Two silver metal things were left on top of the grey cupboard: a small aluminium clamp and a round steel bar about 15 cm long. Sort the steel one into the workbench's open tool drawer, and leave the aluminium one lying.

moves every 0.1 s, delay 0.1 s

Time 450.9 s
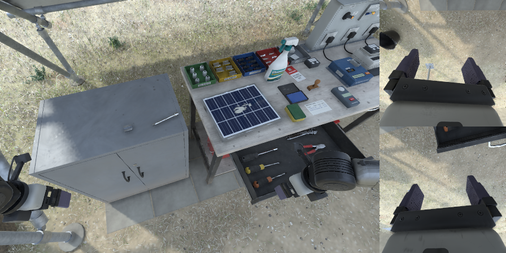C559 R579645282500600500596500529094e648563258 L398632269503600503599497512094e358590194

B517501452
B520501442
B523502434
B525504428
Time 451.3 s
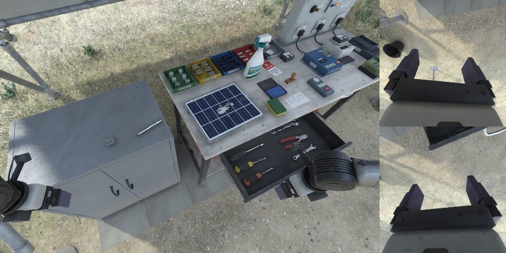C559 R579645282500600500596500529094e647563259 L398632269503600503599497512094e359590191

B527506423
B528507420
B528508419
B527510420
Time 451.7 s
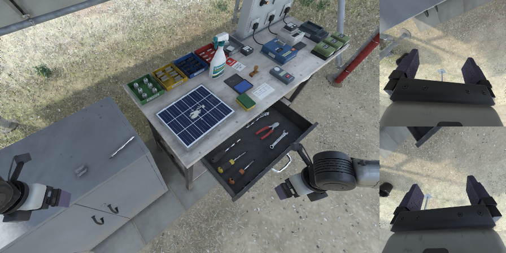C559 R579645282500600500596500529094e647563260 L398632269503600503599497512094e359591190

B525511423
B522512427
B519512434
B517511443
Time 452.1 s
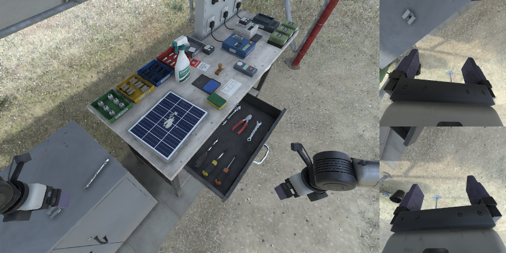C558 R579645282500600500596500529094e648563259 L398632269503600503599497512094e359591191

B514509453
B510508464
B506505475
B503502488
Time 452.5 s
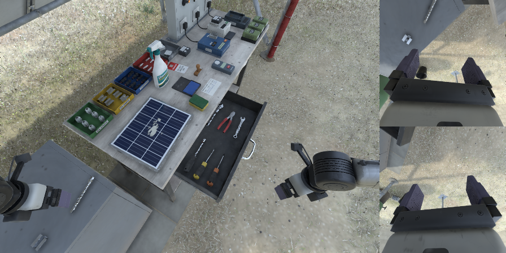C558 R579645282500600500596500529094e648563258 L398632269503600503599497512094e359591194

hold
hold
hold
hold
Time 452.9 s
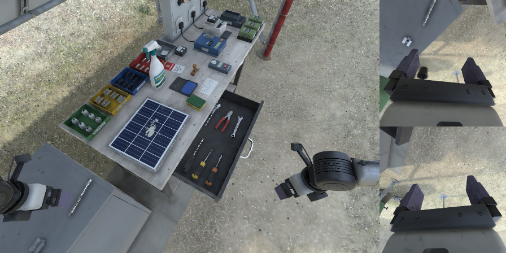C559 R579645282500600500596500529094e648563257 L398632269503600503599497512094e358590196

hold
hold
L494506500503502501500
L488512500507504501500
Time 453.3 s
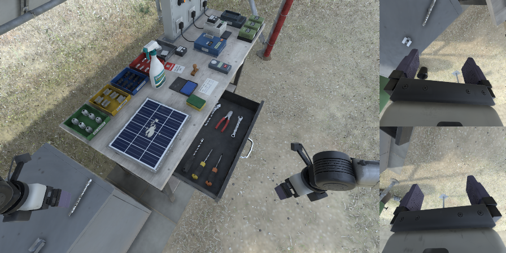C559 R579645282500600500596500529094e648563257 L398632269503600504599497512094e358591195

L484518498511505501500
L483521499515506501500
L484522499516507501500
L485521499517508501474
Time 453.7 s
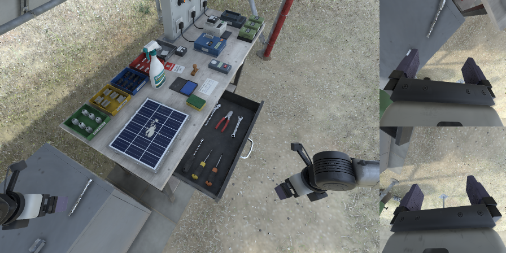C559 R579645282500600500596500529094e648563257 L391640269502598521600497503094e357588187

L487521500517508501500
L489520500517508500500
L491520501517508499500
L491520501517508499500
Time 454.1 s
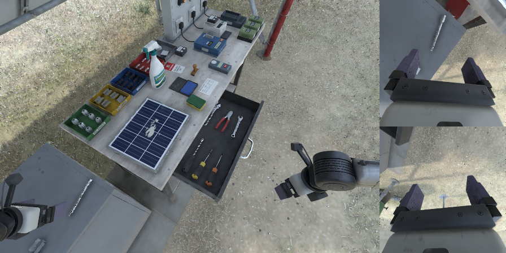C559 R579645282500600500596500529094e648563257 L386649269505590543600499491089e357584176

L492521501517508498500
L493522501517508497500
L494523502517508497500
L495523503516507497500
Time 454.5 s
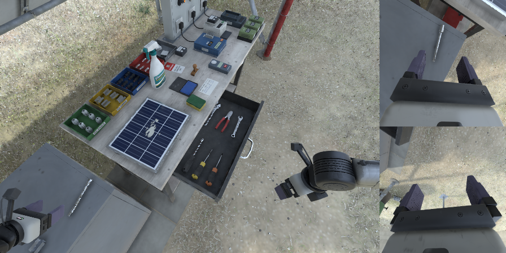C559 R579645282500600500596500529094e648563257 L382659270515575564597499478068e358583172

L496523504514506497500
L498522505511505497500
L499519506507503498500
R500500501 L500516506504502499500
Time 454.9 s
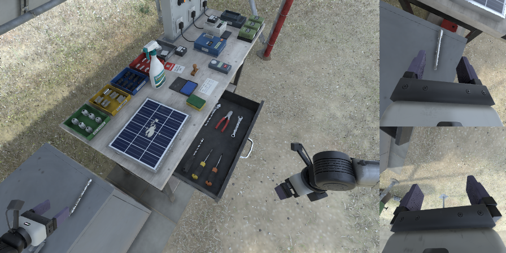C559 R579645282500600500596500529094e648563257 L382667271523564574596500471068e358587173

L500510503
L500505502
hold
hold
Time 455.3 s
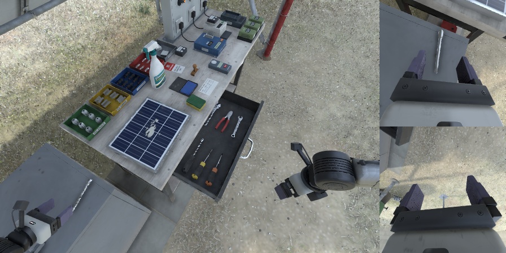C559 R579645282500600500596500529094e648563257 L382671272524562575595500469068e358590177

hold
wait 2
L501505510500500500460
L503511521500500500460
L505520531500500500460
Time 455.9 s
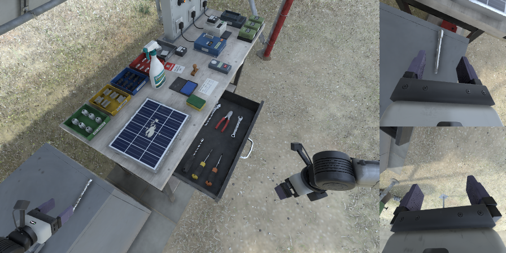C559 R579645282500600500596500529094e648563257 L382673275524562575595500469068e359592181

L505527533
L504530527500500500466
L503528519e510523521
L502523510
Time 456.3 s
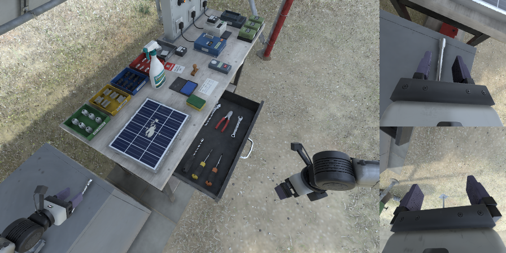C558 R579645282500600500596500529094e648563257 L384683287524562575595500469038e361601193

L501519505
L501511503
hold
hold
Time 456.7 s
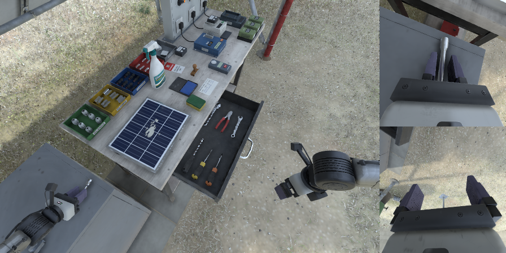C559 R579645282500600500596500529094e648563257 L384690289524562575595500469027e363605195

L500500499500500500474
hold
hold
hold
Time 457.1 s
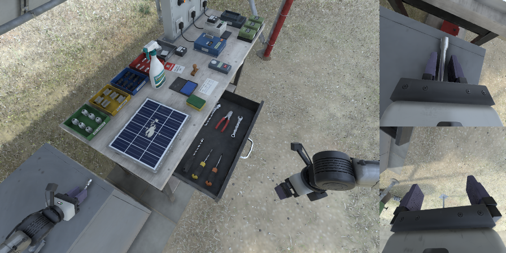C559 R579645282500600500596500529094e648563257 L384690289524562575595500469020e363605195

hold
hold
hold
hold
L500491500
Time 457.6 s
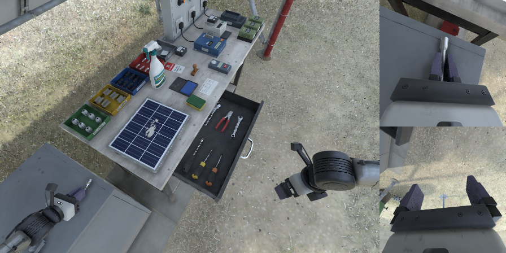C559 R579645282500600500596500529094e648563257 L384690289524562575595500469011e363605195

L499481500
L495470499500497501500
R500500500 L490462497499494501500
L485460493499490500500
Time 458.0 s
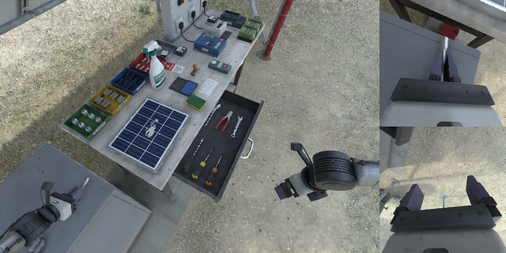C558 R579645282500600500596500529094e648563257 L383681289522562575596500472011e361599190

L479460492499487500500
L475466490498486500500
L474471490499487500500
L476479490499490500500
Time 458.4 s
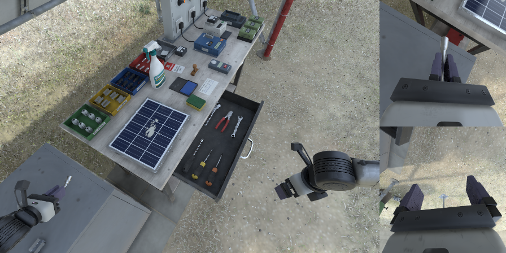C559 R579645282500600500596500529094e648563257 L376667285510564576599500487011e359594182

L480486491499493500500
L488492496
hold
L500500500
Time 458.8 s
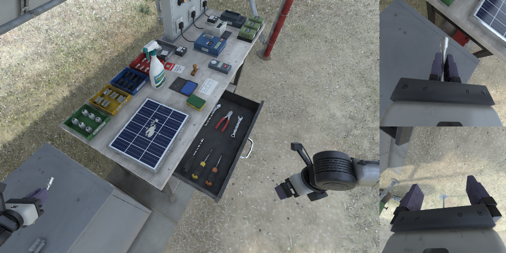C559 R579645282500600500596500529094e648563257 L367660282501565576600500498011e358588177

hold
L500500499
B499500496
B499500489
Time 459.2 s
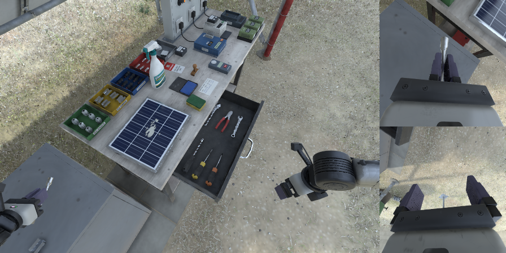C559 R579645282500600500596500529094e648563257 L368660282501565576600500498011e358588177

R500500499 L500500500500499500500 B499499480
B499499472
B498499464
B498498456
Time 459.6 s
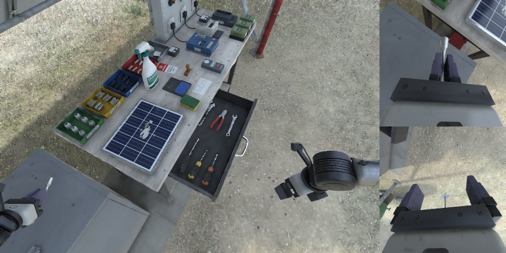C558 R579645282500600500596500529094e648563257 L367660282501565576600500499011e358589177

B498497449
B498497443
B498497437
B497497431
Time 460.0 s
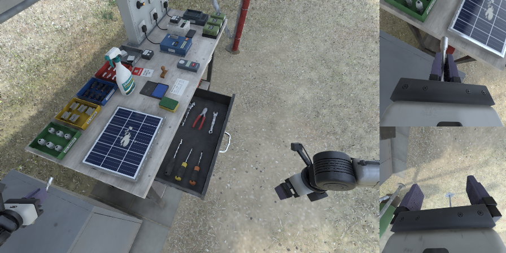C558 R579645282500600500596500529094e648563257 L368660282501565576600500499011e358589177

B497496426
B497495422
B498495419
B498494416
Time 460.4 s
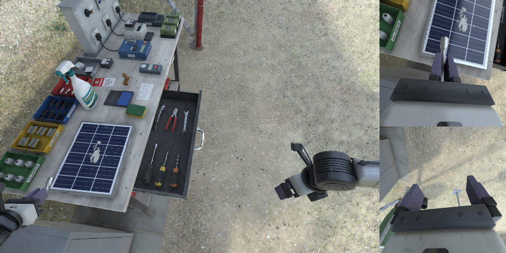C559 R579645282500600500596500529094e648563257 L367660282501565576600500499011e358589177

B498494414
B498494413
B498494413
B499494414
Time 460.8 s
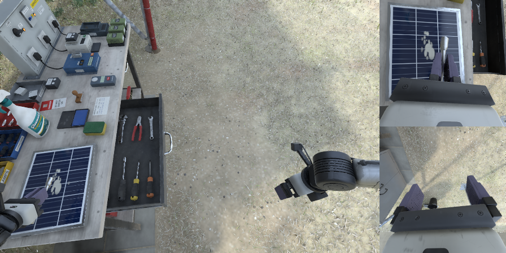C559 R579645282500600500596500529094e650563252 L368660282501565576600500499011e358589182

B500494415
B500494418
B500494420
B500495424
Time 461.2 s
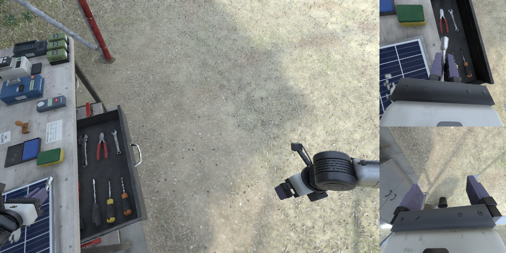C558 R579645282500600500596500529094e648563257 L367660282501565576600500499011e358589177

B500496429
B501496435
B501496440
B501497446
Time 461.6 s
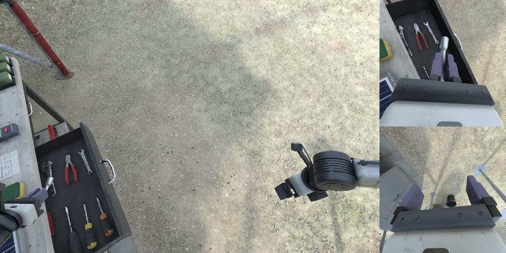C559 R579645282500600500596500529094e648563257 L367660282501565576600500499011e358589177

B501497453
B501498461
B501498469
B500499477
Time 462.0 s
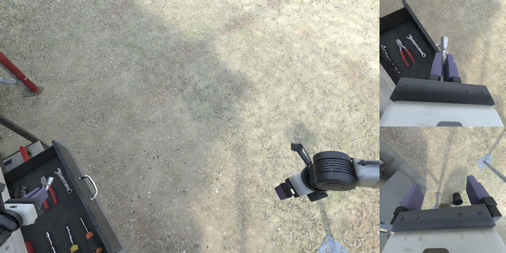C559 R579645282500600500596500529094e648563257 L367660282501565576600500499011e358589177

B500499486
B500500494
hold
hold
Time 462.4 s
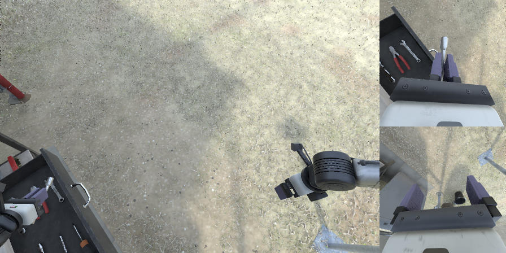C559 R579645282500600500596500529094e648563257 L367660282501565576600500499011e358589177

hold
hold
L491505493500496500500
L482511485500492500500
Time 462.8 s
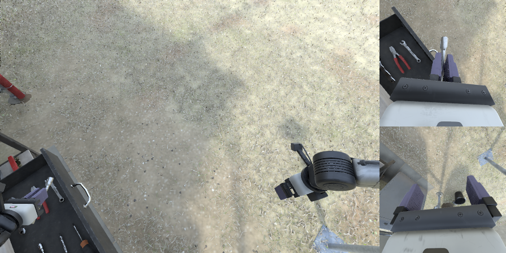C559 R579645282500600500596500529094e648563257 L367660282501565576600500499011e358589177

L474520479501487500500
L470526480501484500500
L472532483501481500500
L476534487501480501500
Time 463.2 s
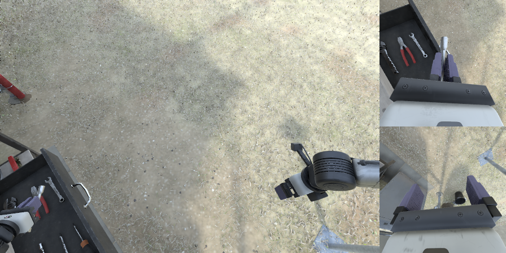C559 R579645282500600500596500529094e648563257 L356669274486564575598500519011e361595171

L480536489501480501500
L482537492501480500500
L485538495501480500500
L487541497501480501500
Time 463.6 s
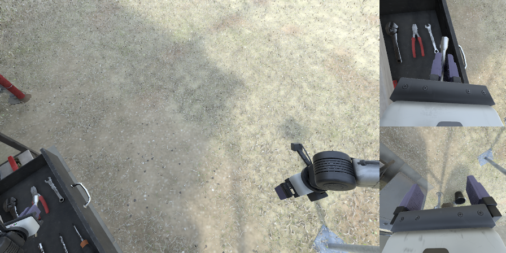C559 R579645282500600500596500529094e648563257 L348684270465563569589500546011e367611171

L490546499501480501500e531552510
L491550500501481501500e535553516
L493553501500487500500e535546522
L494553503500493500500
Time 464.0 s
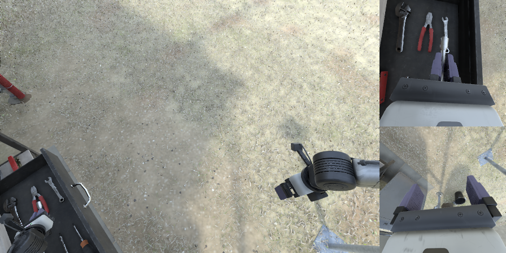C559 R579645282500600500596500529094e648563257 L343701269448562559575500566011e377626175

L496548504
L498541505
L499531505
L500523503
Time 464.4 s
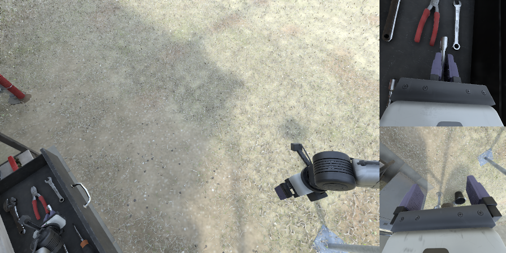C559 R579645282500600500596500529094e648563257 L341723270445562556571500570011e392642188

L500513501
L500506501500500500520
hold
hold
